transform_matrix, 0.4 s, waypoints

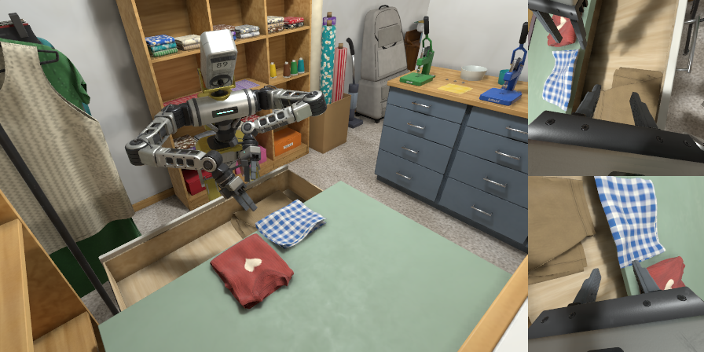R 571 -50 843, 42 43 -80, 82 21 54, 57. L 386 10 832, 66 -28 -70, -75 -24 -61, 52. Base. Camera 1349 -228 1523, -78 24 -57, 34 94 -7
right matrix: -0.400 0.816 0.416 0.571 0.878 0.213 0.428 -0.050 0.261 0.537 -0.802 0.843; gripper: 0.057
left matrix: -0.006 -0.754 0.657 0.386 -0.931 -0.235 -0.278 0.010 0.364 -0.613 -0.701 0.832; gripper: 0.052
base: 0.000 0.000 0.000

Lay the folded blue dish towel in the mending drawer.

right matrix: -0.433 0.789 0.436 0.576 0.864 0.225 0.451 -0.047 0.257 0.572 -0.779 0.824
left matrix: -0.004 -0.754 0.657 0.452 -0.929 -0.240 -0.281 0.059 0.369 -0.612 -0.699 0.826; gripper: 0.055
